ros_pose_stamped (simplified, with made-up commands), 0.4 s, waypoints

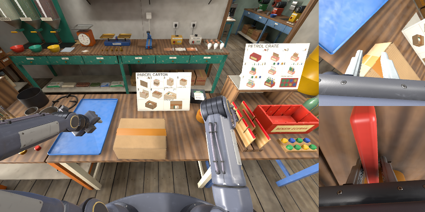R 604 -378 837, 39 7 -92, -18 98 0, 31. L 450 319 1065, 57 -1 -82, 58 -70 41, 35. Base. Head 0 45. Camera 54 0 1594, 71 0 -71, 0 -100 0
right_pose: {position: {x: 0.6044, y: -0.3780, z: 0.8371}, orientation: {x: -0.088, y: 0.976, z: 0.019, w: 0.200}}
right_gripper: {position: 0.0315}
left_pose: {position: {x: 0.4503, y: 0.3190, z: 1.0653}, orientation: {x: 0.881, y: 0.366, z: 0.273, w: 0.121}}
left_gripper: {position: 0.0350}
base: {forward: 0.0000, left: 0.0000, turn_left: 0.000}
head: {pan: 0.000, tilt: 0.785}

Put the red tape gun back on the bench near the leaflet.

right_pose: {position: {x: 0.6042, y: -0.3779, z: 0.8363}, orientation: {x: -0.088, y: 0.976, z: 0.019, w: 0.201}}
right_gripper: {position: 0.0499}
left_pose: {position: {x: 0.4511, y: 0.3188, z: 1.0653}, orientation: {x: 0.882, y: 0.366, z: 0.273, w: 0.121}}
base: {forward: 0.0001, left: -0.0001, turn_left: 0.000}
